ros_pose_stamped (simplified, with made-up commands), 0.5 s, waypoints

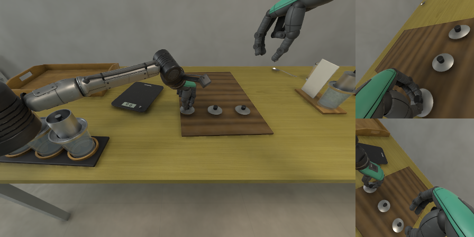R 606 -229 415, 1 0 -100, 94 34 1, 31, tips 15 24 124, 24 70 125, 6 70 126, -10 40 66, -21 39 59. L 673 -38 195, 1 0 -100, -87 50 -1, 10, tips 15 -33 124, 24 -59 126, 6 -57 125, -9 -40 59, -21 -39 54. Base. Head 0 24. Camera 237 0 531, 73 0 -68, 0 -100 0
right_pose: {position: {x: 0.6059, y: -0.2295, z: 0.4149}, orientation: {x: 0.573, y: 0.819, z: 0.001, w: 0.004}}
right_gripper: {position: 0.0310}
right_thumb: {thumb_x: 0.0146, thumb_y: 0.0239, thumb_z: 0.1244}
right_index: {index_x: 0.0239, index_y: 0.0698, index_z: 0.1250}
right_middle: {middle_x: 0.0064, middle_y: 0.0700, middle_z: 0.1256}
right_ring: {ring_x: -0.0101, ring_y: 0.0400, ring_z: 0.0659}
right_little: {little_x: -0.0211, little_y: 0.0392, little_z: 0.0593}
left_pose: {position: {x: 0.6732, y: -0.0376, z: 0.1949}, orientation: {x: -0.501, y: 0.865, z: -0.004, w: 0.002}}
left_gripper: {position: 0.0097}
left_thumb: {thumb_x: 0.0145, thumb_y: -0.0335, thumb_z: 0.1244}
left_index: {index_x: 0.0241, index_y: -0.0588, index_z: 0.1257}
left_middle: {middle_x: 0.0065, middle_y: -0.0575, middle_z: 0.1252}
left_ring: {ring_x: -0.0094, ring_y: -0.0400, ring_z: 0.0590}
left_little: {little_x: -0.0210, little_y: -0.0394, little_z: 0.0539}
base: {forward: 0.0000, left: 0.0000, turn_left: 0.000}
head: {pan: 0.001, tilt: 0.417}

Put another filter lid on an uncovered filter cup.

right_pose: {position: {x: 0.6057, y: -0.2293, z: 0.4151}, orientation: {x: 0.574, y: 0.819, z: 0.002, w: 0.004}}
right_gripper: {position: 0.0330}
right_thumb: {thumb_x: 0.0146, thumb_y: 0.0226, thumb_z: 0.1244}
right_index: {index_x: 0.0239, index_y: 0.0708, index_z: 0.1250}
right_middle: {middle_x: 0.0064, middle_y: 0.0709, middle_z: 0.1256}
right_ring: {ring_x: -0.0101, ring_y: 0.0399, ring_z: 0.0658}
right_little: {little_x: -0.0208, little_y: 0.0393, little_z: 0.0592}
left_pose: {position: {x: 0.6622, y: 0.0046, z: 0.2601}, orientation: {x: -0.511, y: 0.859, z: -0.004, w: 0.003}}
left_gripper: {position: 0.0000}
left_thumb: {thumb_x: 0.0159, thumb_y: -0.0434, thumb_z: 0.1218}
left_index: {index_x: 0.0227, index_y: -0.0529, index_z: 0.1238}
left_middle: {middle_x: 0.0063, middle_y: -0.0544, middle_z: 0.1239}
left_ring: {ring_x: -0.0104, ring_y: -0.0410, ring_z: 0.0572}
left_little: {little_x: -0.0213, little_y: -0.0410, little_z: 0.0512}
base: {forward: 0.0000, left: 0.0001, turn_left: 0.000}
